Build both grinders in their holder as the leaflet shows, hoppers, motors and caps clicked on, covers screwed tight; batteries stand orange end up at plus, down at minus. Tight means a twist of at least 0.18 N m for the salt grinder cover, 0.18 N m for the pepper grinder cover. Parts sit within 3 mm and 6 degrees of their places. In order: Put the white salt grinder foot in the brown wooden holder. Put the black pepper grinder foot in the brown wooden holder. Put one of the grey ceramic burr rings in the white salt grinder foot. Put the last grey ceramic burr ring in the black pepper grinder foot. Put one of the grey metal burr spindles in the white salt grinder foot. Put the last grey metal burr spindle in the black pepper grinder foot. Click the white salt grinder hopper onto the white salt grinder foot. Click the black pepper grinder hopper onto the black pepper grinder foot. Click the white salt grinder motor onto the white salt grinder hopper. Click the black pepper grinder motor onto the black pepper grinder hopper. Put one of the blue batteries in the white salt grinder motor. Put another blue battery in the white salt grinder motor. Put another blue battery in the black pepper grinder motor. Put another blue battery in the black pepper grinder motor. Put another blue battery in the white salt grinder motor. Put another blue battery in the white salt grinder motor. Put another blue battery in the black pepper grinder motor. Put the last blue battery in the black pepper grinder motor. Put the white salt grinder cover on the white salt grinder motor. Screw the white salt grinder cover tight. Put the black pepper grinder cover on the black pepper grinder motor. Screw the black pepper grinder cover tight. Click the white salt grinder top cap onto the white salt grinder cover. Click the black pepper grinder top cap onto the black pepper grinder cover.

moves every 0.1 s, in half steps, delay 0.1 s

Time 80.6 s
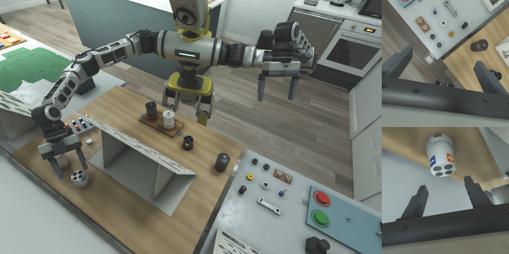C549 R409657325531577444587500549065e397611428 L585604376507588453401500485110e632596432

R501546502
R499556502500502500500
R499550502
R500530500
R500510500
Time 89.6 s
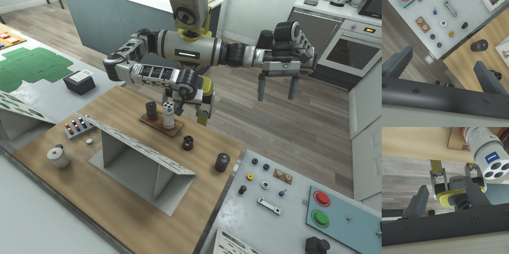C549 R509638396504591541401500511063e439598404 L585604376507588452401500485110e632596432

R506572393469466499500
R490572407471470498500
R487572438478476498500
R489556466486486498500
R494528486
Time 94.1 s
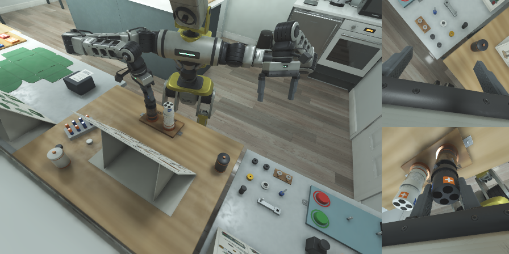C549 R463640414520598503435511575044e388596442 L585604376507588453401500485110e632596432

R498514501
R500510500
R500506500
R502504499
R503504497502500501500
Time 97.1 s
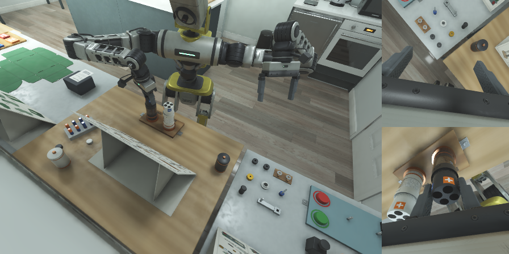C549 R464644413513598511435500576044e391597436 L585604376507588453401500485110e632596432

R500500500500500500515
R500500500500500500514
hold
hold
R500484500
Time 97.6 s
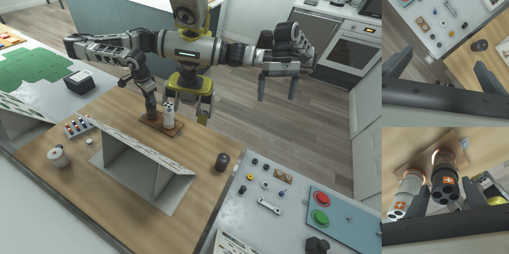C549 R464644413513598511435500576058e391597436 L585604376507588453401500485110e632596432

R498452499
R474442496e492472521
R432462490498502501500
R400492487496504505500
R387514485496504505500
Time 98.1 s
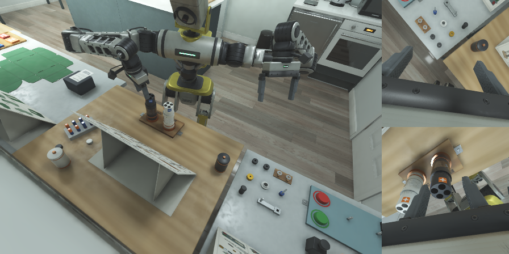C549 R454634412513599510435501576058e388593441 L585604376507588453401500485110e633596432

R388524484496502507500
R388530484496502507500
R388532484496504507500
R388532484495504509500
R390534484493504508500
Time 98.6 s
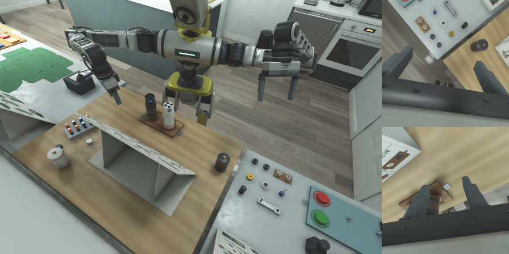C549 R424641407508600506438500578058e380600461 L585604376507588453401500485110e633596432

R390536484493504508500
R390540484496504507500
R394546485496504507500
R412552488496502507500
R438554490496502505500
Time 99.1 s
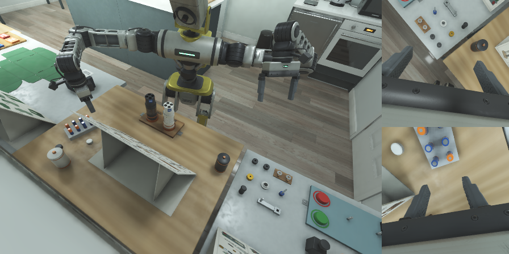C549 R395652404502600501441500581058e378603472 L585604376507588453401500485110e633596432

R466542494
R486520498
R498504499499500502500
R501500498
hold
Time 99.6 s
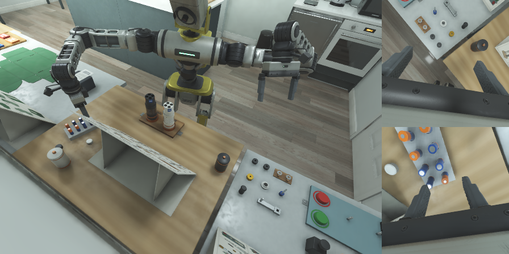C549 R388659403500600500441500581058e378605474 L585604376507588453401500485110e633596432

R501502498500500500464
R502506501
R502512501
R500520500
R500528500
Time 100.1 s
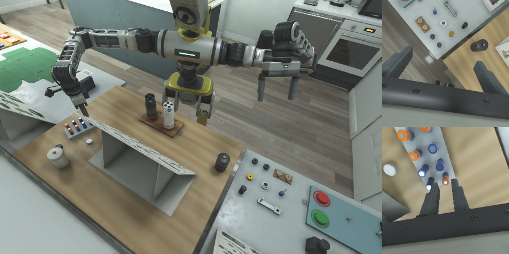C549 R389661402500600500441500581022e378605474 L585604376507588453401500485110e632596432

R500534500
R500532500
R500524500
R500514500
hold
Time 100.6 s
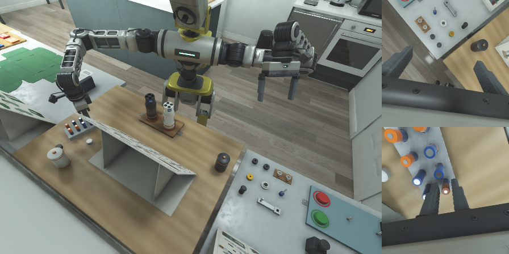C549 R389669403500600500441500581022e378606473 L585604376507588453401500485110e632596432

hold
R500500500
hold
R500500500500500500485
hold
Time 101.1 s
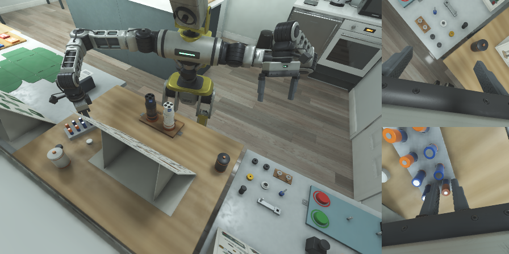C549 R389669402500600500441500581022e378606473 L585604376507588453401500485110e632596432

hold
hold
R502480501e499488504 Le498500499
R506446502498498499500
R528424504498494499500
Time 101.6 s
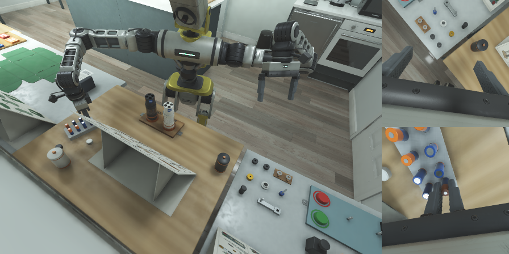C549 R389666403500600500441500581012e378605473 L585604376507588453401500485110e632596432

R566422511499490498500
R595430511499486498500
R607442511499484498500
R613450506499482498500
R615454505497480495500
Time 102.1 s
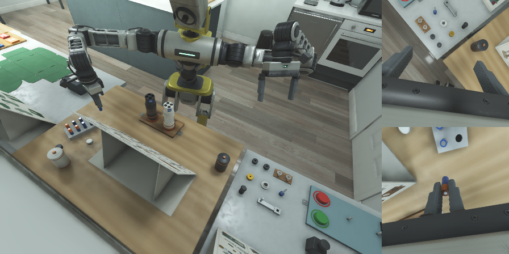C549 R410647405501600498432503573012e379602472 L585604376507588453401500485110e632596432

R618454502497480495500e510476438
R619456500497480495500
R620458496497478495500
R619458493497478495500
R618458489497480495500e547466403
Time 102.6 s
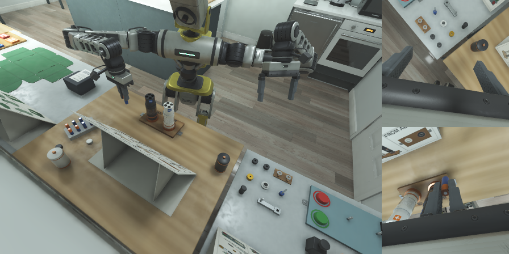C549 R442635405505600495419507558012e382597454 L585604376507588453401500485110e633596432

R619460487500480494500e557460406
R619464485500482494500e571458408
R620466481497484495500
R606484481497486495500
R578512483499490498500
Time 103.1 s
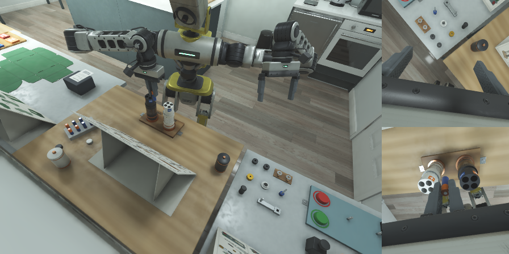C549 R474625401510599495411511544012e399586428 L585604376507588453401500485110e632596432

R545524488499494498500
hold
hold
hold
R500500500
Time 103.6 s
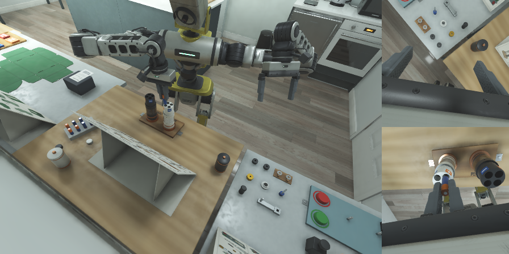C549 R482628399511599495409512540012e408586420 L585604376507588453401500485110e632596432

R502504499
R502510499
R501512498
R500510500
R498506501
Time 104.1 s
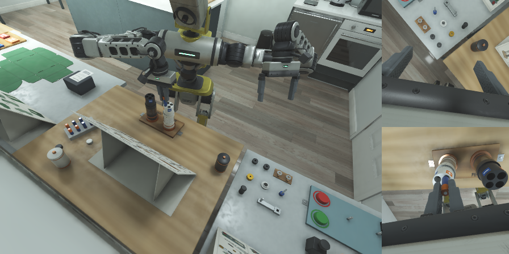C549 R482630399511599495409512540012e408587420 L585604376507588453401500485110e632596432

hold
R498504501503500503500
R500508500507500511500
R504514499508500515500
R505520497506500514500
